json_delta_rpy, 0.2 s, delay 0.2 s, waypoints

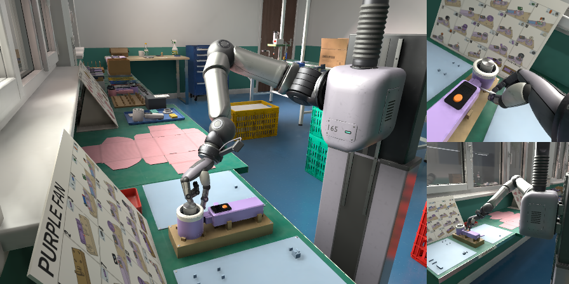R 516 -118 61, 14 45 -88, 96 -29 1, 0, tips 13 32 104, 13 50 105, 5 38 54, -9 36 48. Base. Camera 878 379 448, -59 -73 -35, -78 63 1

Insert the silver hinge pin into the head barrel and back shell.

{"arm": {"position": {"x": 3.4, "y": 12.2, "z": 0.0}, "grip": 0.01, "thumb": {"thumb_x": -0.1, "thumb_y": 6.1, "thumb_z": -1.9}, "index": {"index_x": 0.9, "index_y": -6.3, "index_z": -1.9}, "middle": {"middle_x": 0.0, "middle_y": 0.0, "middle_z": -0.1}, "ring": {"ring_x": 0.0, "ring_y": 0.0, "ring_z": -0.1}}}
